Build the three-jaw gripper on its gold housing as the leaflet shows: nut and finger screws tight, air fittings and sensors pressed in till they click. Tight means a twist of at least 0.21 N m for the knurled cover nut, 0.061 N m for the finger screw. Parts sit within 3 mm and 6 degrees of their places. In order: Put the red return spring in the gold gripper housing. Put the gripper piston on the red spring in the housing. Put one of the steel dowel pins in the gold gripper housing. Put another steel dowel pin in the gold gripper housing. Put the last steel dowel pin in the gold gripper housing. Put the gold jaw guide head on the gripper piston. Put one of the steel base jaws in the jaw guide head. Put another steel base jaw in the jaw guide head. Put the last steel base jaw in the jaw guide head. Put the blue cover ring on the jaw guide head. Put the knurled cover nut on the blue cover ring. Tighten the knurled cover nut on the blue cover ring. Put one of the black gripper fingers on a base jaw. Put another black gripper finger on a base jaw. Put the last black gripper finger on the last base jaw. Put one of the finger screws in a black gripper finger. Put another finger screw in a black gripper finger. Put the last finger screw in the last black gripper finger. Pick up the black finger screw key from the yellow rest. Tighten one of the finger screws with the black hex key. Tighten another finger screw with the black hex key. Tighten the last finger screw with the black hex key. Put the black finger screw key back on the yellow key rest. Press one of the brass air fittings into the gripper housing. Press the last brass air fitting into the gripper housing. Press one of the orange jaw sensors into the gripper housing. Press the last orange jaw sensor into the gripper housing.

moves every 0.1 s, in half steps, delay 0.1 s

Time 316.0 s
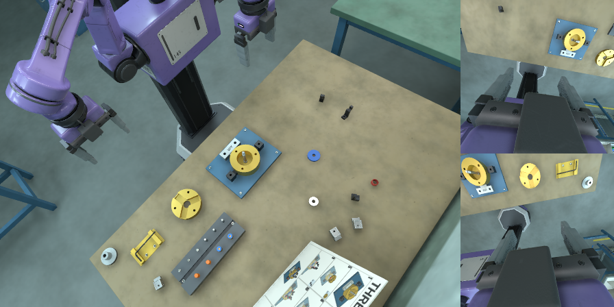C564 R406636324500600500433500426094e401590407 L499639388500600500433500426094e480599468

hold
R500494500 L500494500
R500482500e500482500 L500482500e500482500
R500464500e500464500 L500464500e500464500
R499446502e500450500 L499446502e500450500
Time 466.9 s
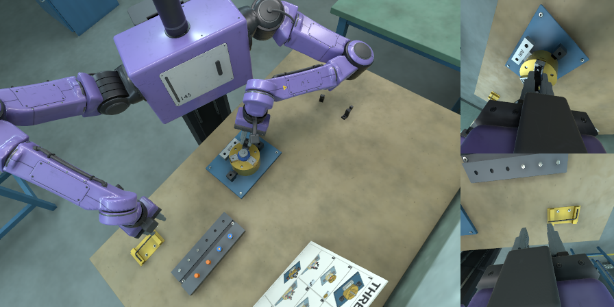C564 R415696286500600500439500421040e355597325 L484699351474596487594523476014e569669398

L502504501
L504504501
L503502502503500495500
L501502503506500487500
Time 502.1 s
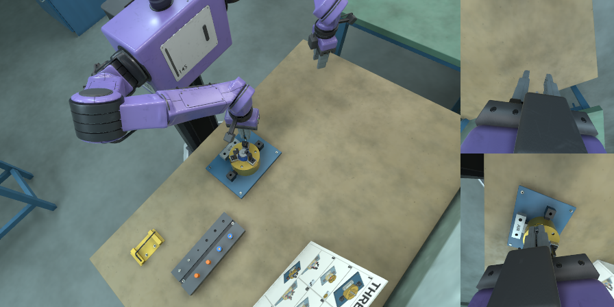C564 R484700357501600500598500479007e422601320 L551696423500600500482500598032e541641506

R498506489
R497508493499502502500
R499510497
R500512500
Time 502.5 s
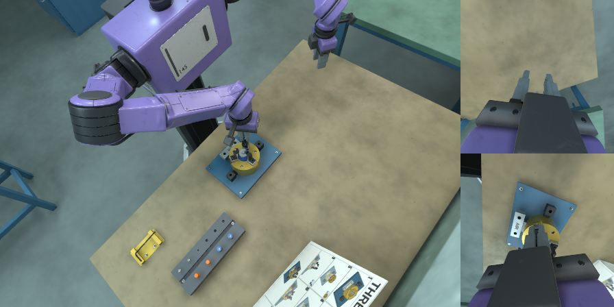C564 R484701355500600500598500478007e422601319 L551696423500600500482500598032e541641506

R500514500
R500514500
R498510499
hold
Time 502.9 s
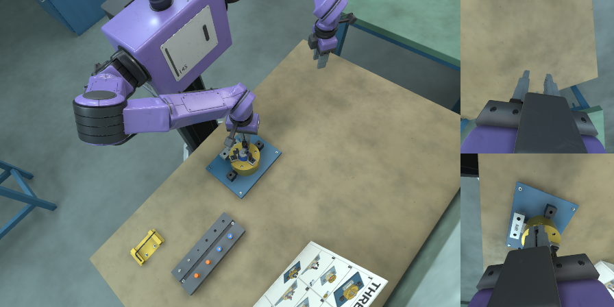C564 R484703355500600500597500478007e424602320 L551696423500600500482500598032e541641506

hold
R499500502500500500516
hold
R500500500
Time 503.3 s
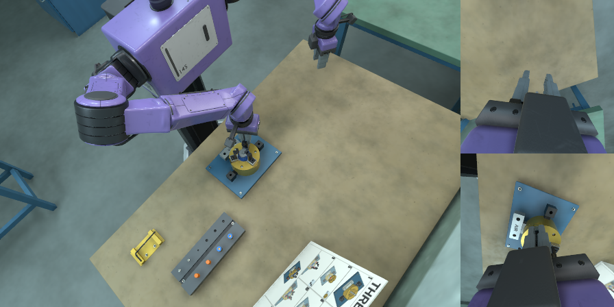C564 R484704355500600500598500478023e424602320 L551696423500600500482500598032e541641506

hold
hold
hold
R500484500
R500466500
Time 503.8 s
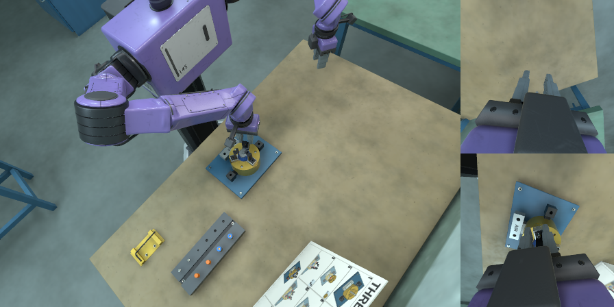C564 R484703355500600500598500478023e424602320 L551696423500600500482500598032e541641506

R500436500e467478502
R497416498
R488410479
R475422456
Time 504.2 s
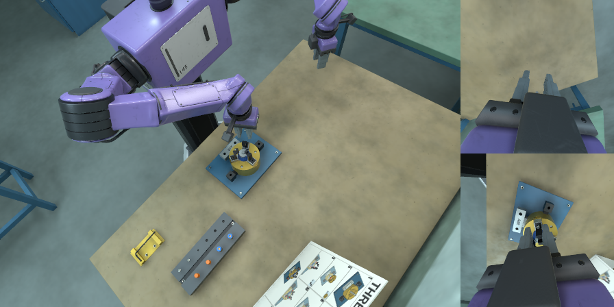C564 R484692355500600500598500478023e419599320 L551696423500600500482500598032e541641506

R460460428
R447500408e416528464
R441526396e415544458
R440536393
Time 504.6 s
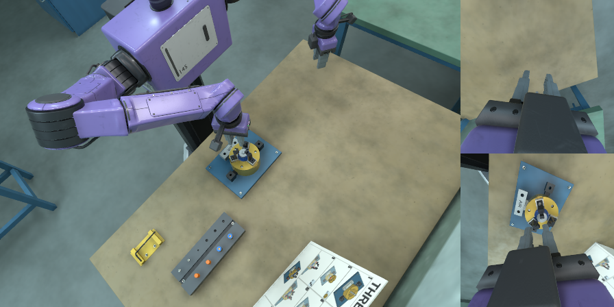C564 R475686340500600500598500478023e401600315 L551696423500600500482500598032e541641506

R440538393
R439536395
R439536395e419556483
R439536392
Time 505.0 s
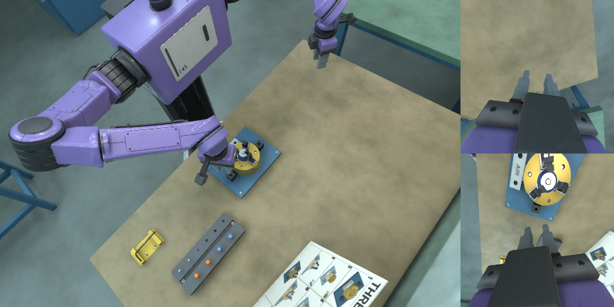C564 R465692321500600500598500478023e386609310 L551696423500600500482500598032e541641506

R440536390
R440536390
R440536393
R439536395e450550502
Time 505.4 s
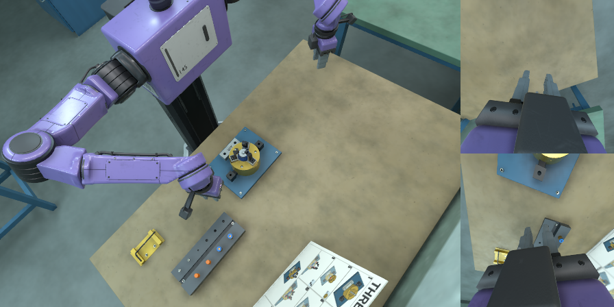C564 R454699302500600501598500478023e375618310 L551696423500600500482500598032e541641506

R439536392e457550502
R439536392
R439536392
R440536393
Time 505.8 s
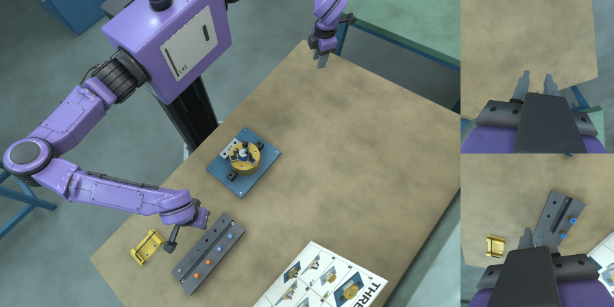C564 R445704285500600501598500478023e369625310 L551696423500600500482500598032e541641506

R443542403
R451548415
R465558442
R481560465
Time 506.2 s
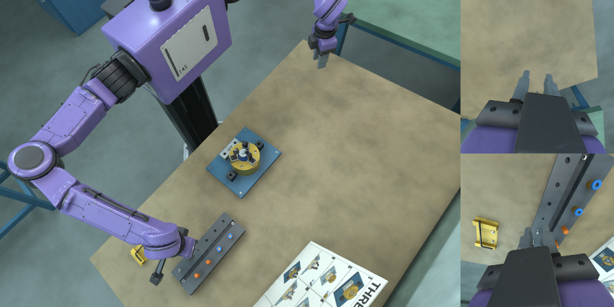C564 R435713267500600501597500478023e369629309 L551696423501600500482500598032e541641506

R493556485
R499544494
R498528499
hold
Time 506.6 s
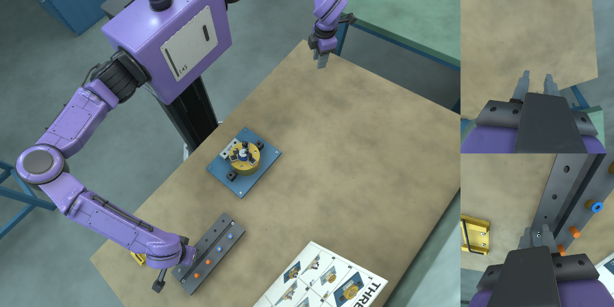C564 R434722265500600500598500478023e372630308 L551696423500600500482500598032e541641506

hold
hold
hold
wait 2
R503498499
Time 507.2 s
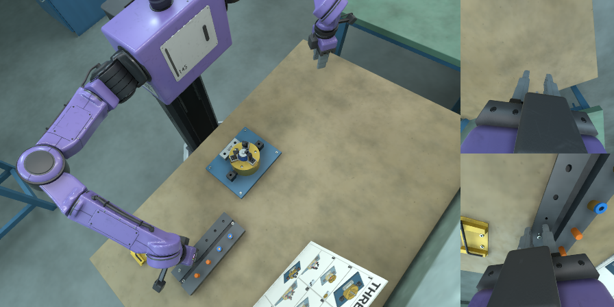C564 R434722265500600500598500478023e372630308 L551696423500600500482500598032e541641506

R504498498
hold
hold
hold
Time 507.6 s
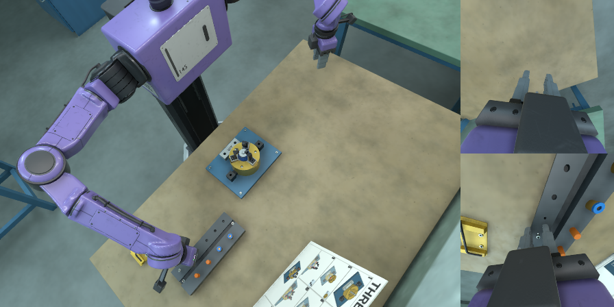C564 R435722265500600500598500478023e373630308 L551696423500600500482500598032e541641506

hold
R500500500500500500477
hold
hold
hold
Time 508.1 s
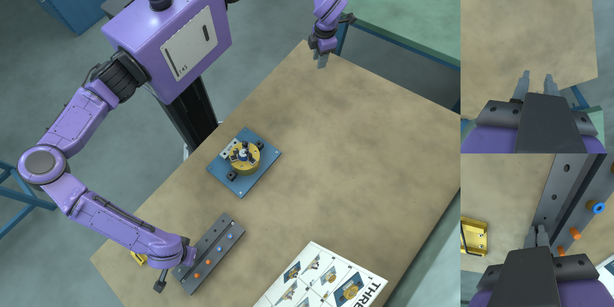C564 R435722265500600500598500478007e373630308 L551696423500600500482500598032e541641506

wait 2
R500490500
R500480500
R501458506500496500500
R505440513500490500500
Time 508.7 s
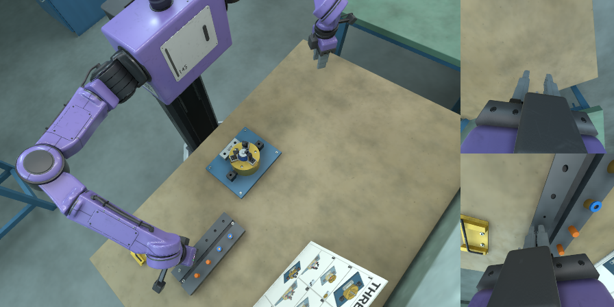C564 R435720265500600500598500478007e372629308 L551696423500600500482500598032e541641506

R514428532500474500500e472496512
R523428555502456501500e472500512
R535436580502436501500
R544448598502420501500
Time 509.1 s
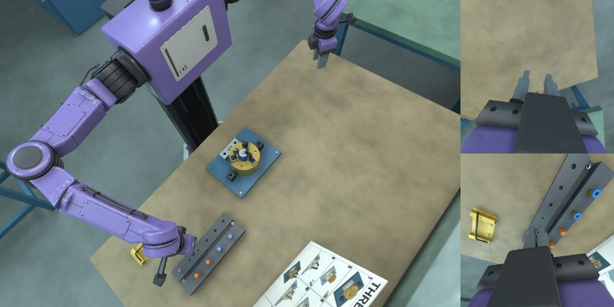C564 R438706274500600500600500502007e366629310 L551696423500600500482500598032e541641506

R550458610502410501500
R551462616502404501500
R550464617502404501500
R550464617501404498500
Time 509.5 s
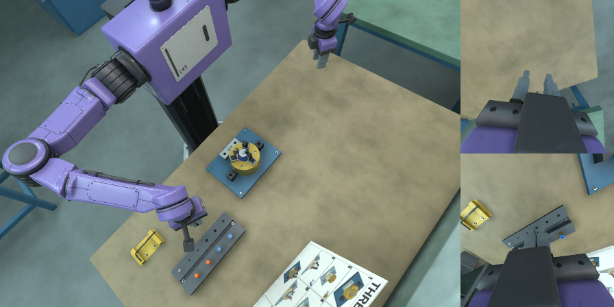C564 R447698293500600499583501555007e367626311 L551696423500600500482500598032e541641506

R550466617503404499500
R552466618503404499500e543470491
R552466618502404501500
R552466618503404499500
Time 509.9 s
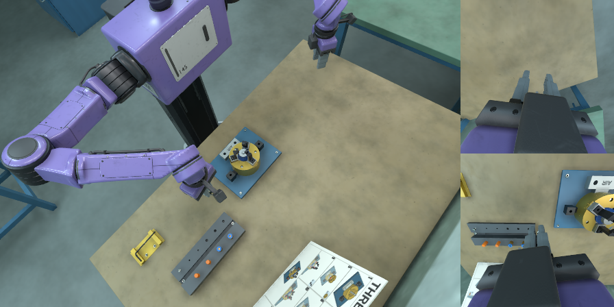C564 R455693311500600500545501589007e372621310 L551696423501600501482500598032e541641506

R549472616503406499500
R548484611503412499500
R538508592501426498500
R532530570501444498500
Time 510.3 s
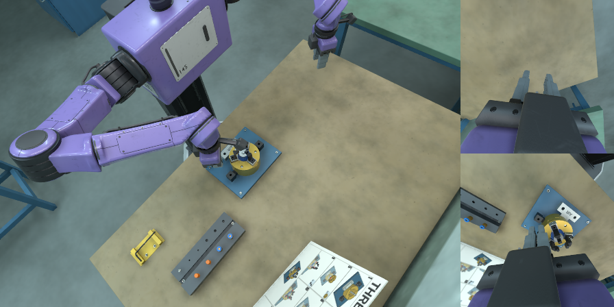C564 R465689333500600499486501599007e387613309 L551696423501600500482500598032e541641506

R518548544503466499500
R510556521503482499500e531524487
R502548508e517526490
R499534502
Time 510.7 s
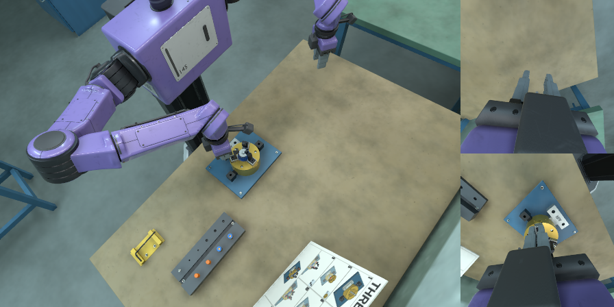C564 R467698339500600501470499595007e394616307 L551696423501600500482500598032e541641506

R500518500
hold
hold
hold
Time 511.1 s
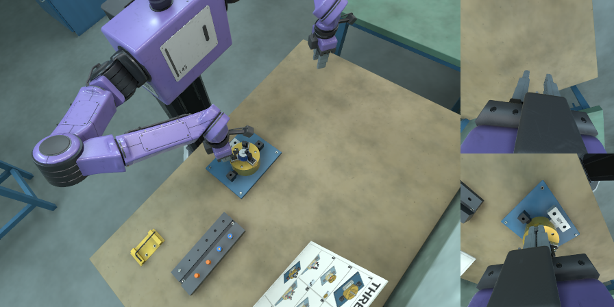C564 R467700339500600501470499595007e395617306 L551696423500600500482500598032e541641506

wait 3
R502500501
R505502503
R509502504
R511504505498500499500
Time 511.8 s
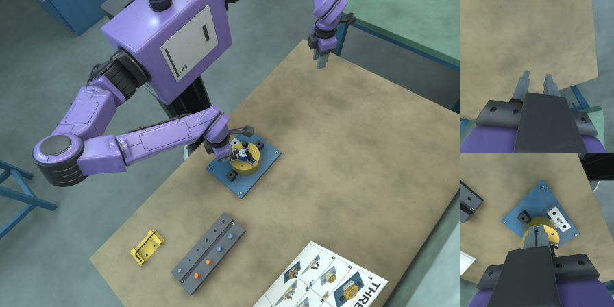C564 R468700339500600501470499595007e396617306 L551696423500600500482500598032e541641506

R509506504
R506508502
R502510501
R500512500
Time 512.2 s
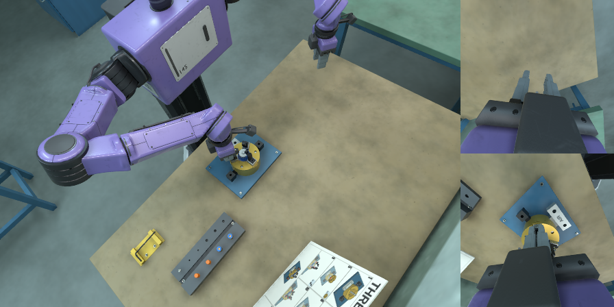C564 R469701340500600500470500595007e397617307 L551696423500600500482500598032e541641506

R500514500
R500514500
R500510500
hold
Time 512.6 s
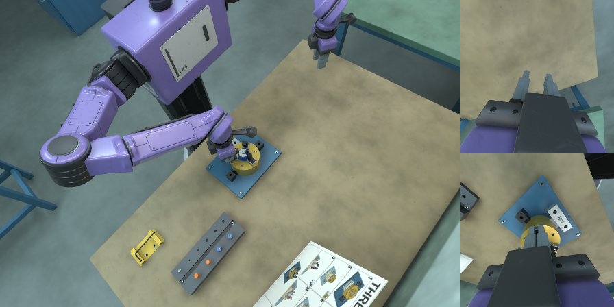C564 R469704340500600500470500595007e398618306 L551696423500600500482500598032e541641506

hold
R500500500499500502516
hold
hold
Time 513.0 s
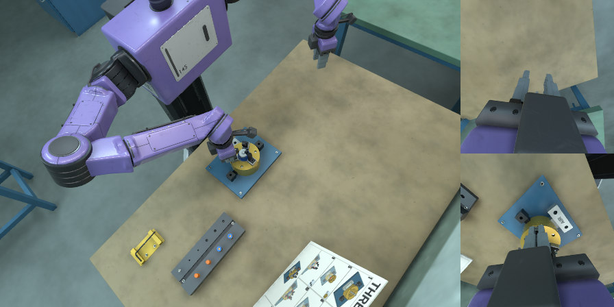C564 R469704340500600500470500595023e399618306 L551696423500600500482500598032e541641506

hold
hold
hold
R500484500
R500464500
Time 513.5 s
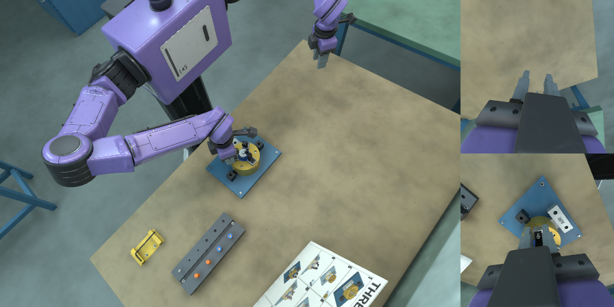C564 R469703340500600500470500595023e399617306 L551696423500600500482500598032e541641506

R498434496500504500500
R492418487500512500500
R476434457500536500500e439490507
R460468424500564500500e420510503
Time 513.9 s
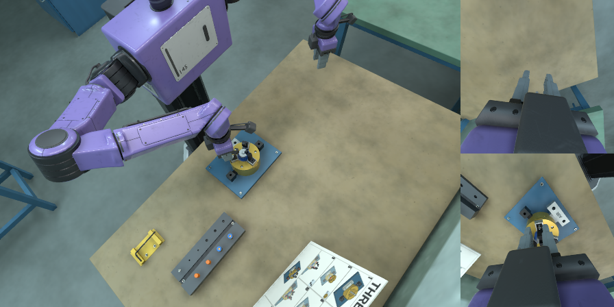C564 R469692338500600499475501597023e395613308 L552696423500600500482500598032e541641506

R447504398502584501500
R442522387500592500500
R442532387500594500500
R442534387499594502500
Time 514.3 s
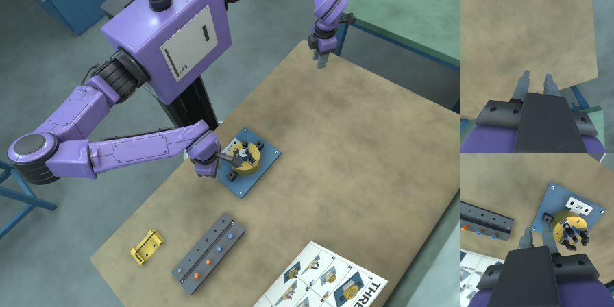C564 R458693318501600500531500595023e377619309 L551696423500600500482500598032e541641506

R444534388499594502500
R442534387499594502500e447544510
R442534387499594502500
R440534386499594502500
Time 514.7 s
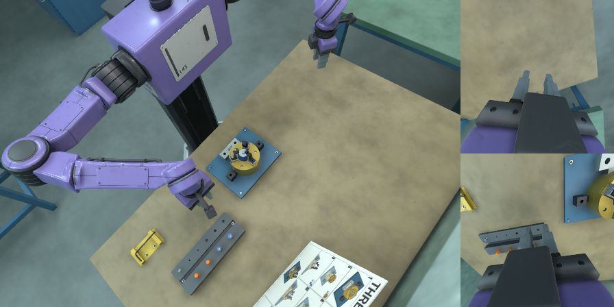C564 R449699298500600500578499563023e367626310 L551696423500600500482500598032e541641506

R440534386499594502500
R442534387499594502500
R443534385497592501500
R442536387497592501500
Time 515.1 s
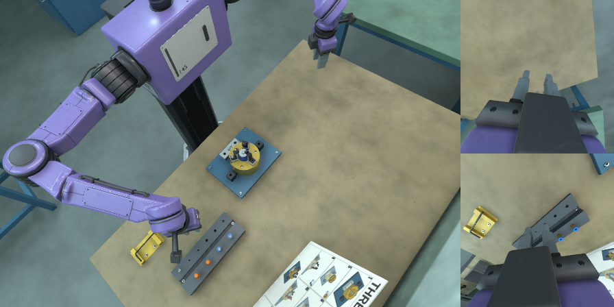C564 R440704281500600501599500517023e364629311 L551696423500600500482500598032e541641506

R442538390497590501500
R448542399499584502500
R460552424499562502500
R475560451497540501500
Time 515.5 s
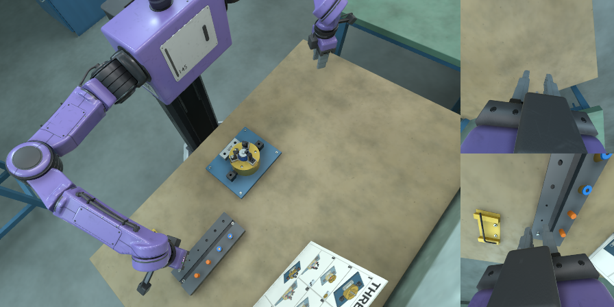C564 R430711262500600501594500465023e366629310 L551696423501600500482500598032e541641506

R487558476
R494548491498508499500e513516492
R497530498
R498514499
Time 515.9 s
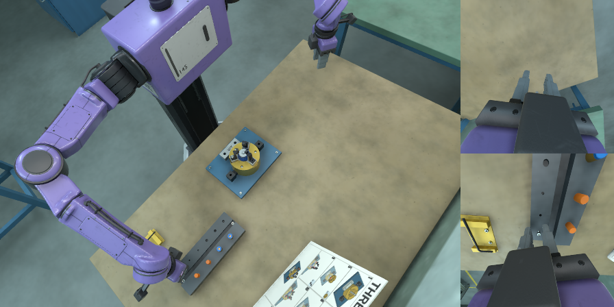C564 R428721258500600500588500453023e371631308 L551696423500600500482500598032e541641506

hold
hold
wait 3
R502502501
R504502501
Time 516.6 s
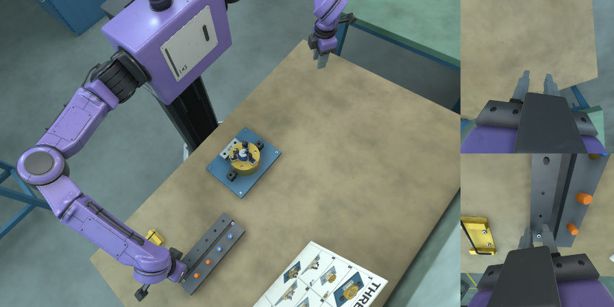C564 R428721257500600500588500453023e371631308 L551696423500600500482500598032e541641506

hold
hold
hold
hold
R500500500500500500477
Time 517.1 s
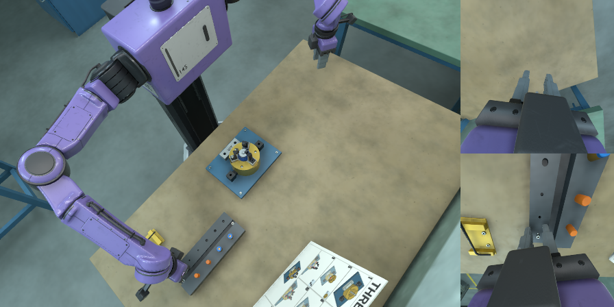C564 R429722258500600500588500453023e371631308 L551696423500600500482500598032e541641506

hold
hold
hold
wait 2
R500492500
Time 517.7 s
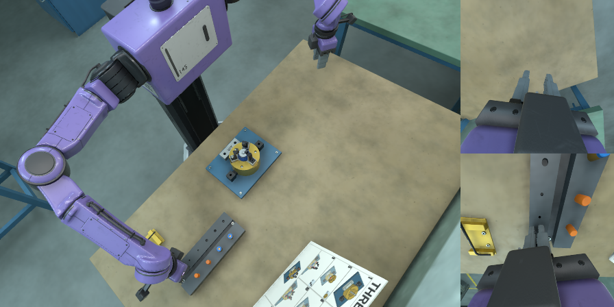C564 R429722257500600500588500453007e372631308 L551696423500600500482500598032e541641506

R500482500
R502462504500502500500
R506444509500506500500
R519432525500516500500
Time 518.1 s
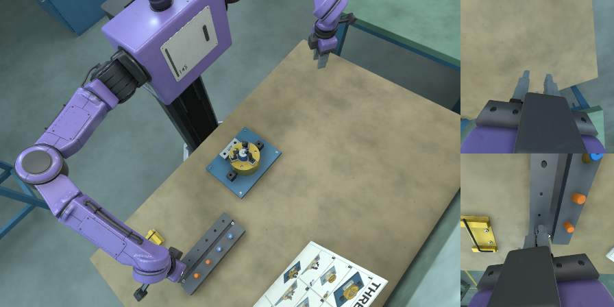C564 R429717258501600500588499453007e370630308 L551696423500600500482500598032e541641506

R534430543502528501500
R553440564502544501500
R569452579502556501500
R578464591502562501500e528460498
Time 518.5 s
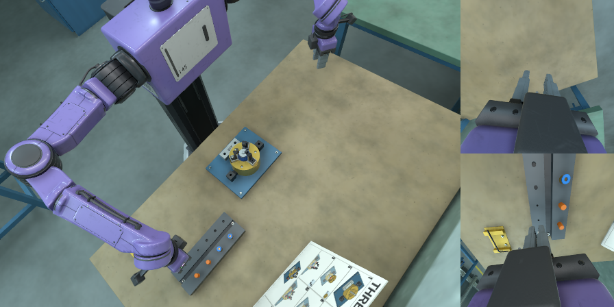C564 R437705268500600499574499433007e369625310 L551696423500600500482500598032e541641506

R581468595500564500500
R579472596500566500500
R579472596500566500500
R579472596503566499500e565440504
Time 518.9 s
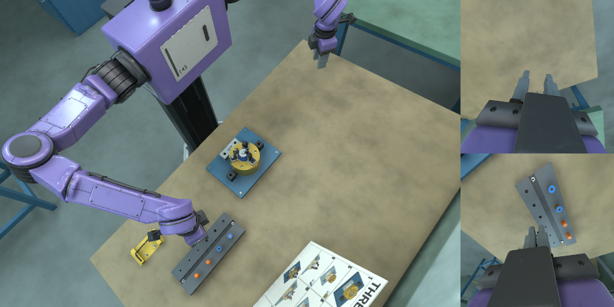C564 R450700283500600499546499411007e374618310 L551696423501600501482500598032e541641506

R581470595501566498500e571440510
R581472595501566498500e576440516
R581472595501566498500e583438524
R581472597501566498500e587440529
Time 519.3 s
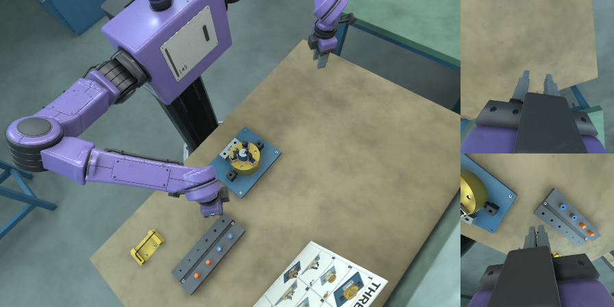C564 R466694301499600499501499400007e391604313 L551696423500600501482500598032e541642506

R582470596501566498500
R582472596501566498500
R581472595501566498500 L500500500
R578482591501562498500e587460553
